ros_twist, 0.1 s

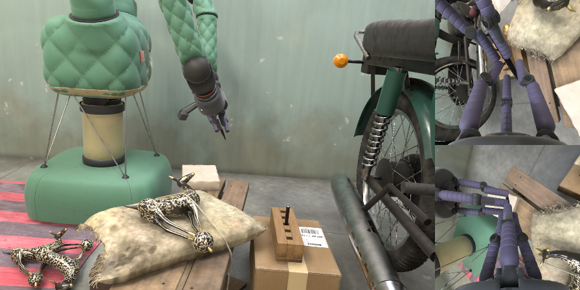R 491 -276 452, 25 62 -74, 84 -53 -16, 10. L 499 -245 436, 30 -78 -56, -92 -8 -38, 30. Camera 547 -1418 706, -5 96 -27, 100 7 5

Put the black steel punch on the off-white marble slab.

right_twist: {linear: {x: 0.013, y: -0.006, z: -0.005}, angular: {x: -0.06, y: 0.00, z: -0.04}}
right_gripper: {position: 0.000}
left_twist: {linear: {x: -0.047, y: 0.130, z: 0.093}, angular: {x: 0.00, y: 0.00, z: 0.00}}
left_gripper: {position: 0.030}
